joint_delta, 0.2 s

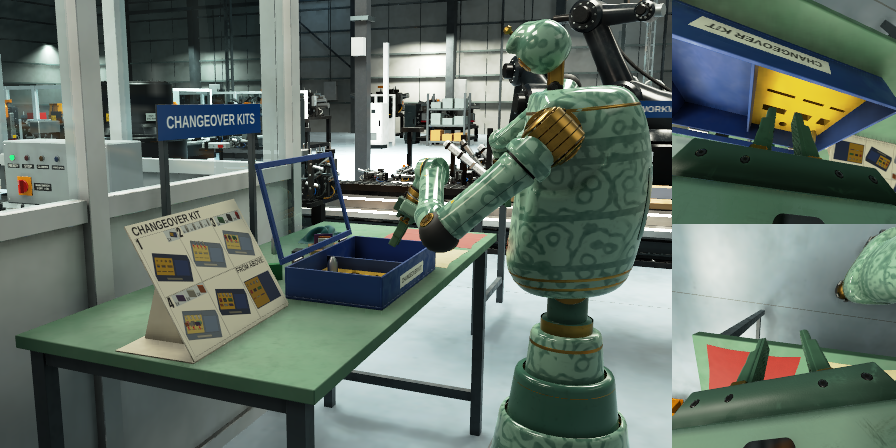R joints 27 116 -66 95 131 -65 -18, 197 -658 159, -11 -2 -99, -24 97 0, 44. L joints 51 6 -65 107 73 -139 121, 444 -15 138, 46 -1 -89, 3 100 1, 23. Torso joints 369. Base. Camera 53 1757 504, 30 -94 -17, -95 -30 -1

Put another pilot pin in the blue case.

R501500500501500502500500 L500500500498499502498500 B495458564
